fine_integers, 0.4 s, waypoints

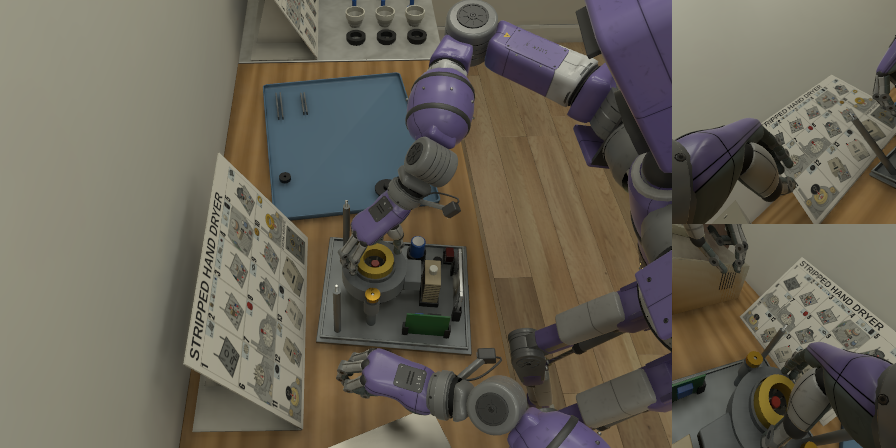R 504 -64 120, 1 0 -100, 91 41 0, 82, tips 15 -2 124, 24 95 125, 7 95 125, -10 41 63. L 546 204 172, 54 -20 -82, -77 28 -58, 12, tips 15 -33 124, 23 -60 125, 6 -60 125, -10 -40 66. Base. Camera 570 589 1027, 0 -63 -78, -100 1 -1
50352,-6376,11961,17092,26281,24,8232,1529,-214,12438,2383,9517,12510,678,9519,12532,-991,4092,6298,54636,20370,17215,-15520,22137,-7002,1159,1507,-3318,12398,2343,-5979,12527,627,-5977,12508,-996,-4040,6649,0,0,0

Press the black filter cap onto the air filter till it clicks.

48973,-8578,15776,17034,26306,40,7204,1531,419,12489,2383,9049,12559,628,9118,12531,-996,4053,6579,54636,20371,17218,-15520,22137,-7003,1164,1515,-3295,12402,2346,-5998,12532,626,-5974,12491,-995,-4044,6654,-1,3,2
